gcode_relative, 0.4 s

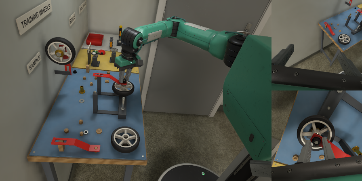R 521 -322 929, 7 -2 -100, 78 62 4, 27. L 378 316 1208, 71 -39 -59, -59 -79 -18, 110. Base. Camera 552 392 1413, -11 -79 -61, -99 4 13

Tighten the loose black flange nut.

T1 G91 G1 X-0.4 Y0.0 Z-1.0 A0.7 B2.9 C23.3 S27.0
